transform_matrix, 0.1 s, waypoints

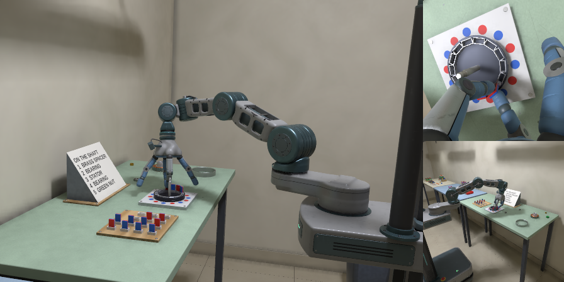R 657 -201 50, -11 21 -97, 45 -86 -24, 2, tips 0 -11 158, 103 0 153, 0 10 158, -105 0 153. Base. Camera 186 1176 456, 22 -96 -16, -97 -23 5
matrix: 0.885 0.452 -0.109 0.657 0.465 -0.859 0.215 -0.201 0.003 -0.241 -0.971 0.050; gripper: 0.002; thumb: 0.000 -0.011 0.158; index: 0.103 0.000 0.153; middle: 0.000 0.010 0.158; ring: -0.105 0.000 0.153
base: 0.000 0.000 0.000

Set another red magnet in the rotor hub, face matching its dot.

matrix: 0.885 0.454 -0.099 0.657 0.465 -0.862 0.203 -0.201 0.007 -0.226 -0.974 0.051; gripper: 0.000; thumb: 0.000 -0.004 0.155; index: 0.102 0.000 0.153; middle: 0.000 0.000 0.153; ring: -0.104 0.000 0.153
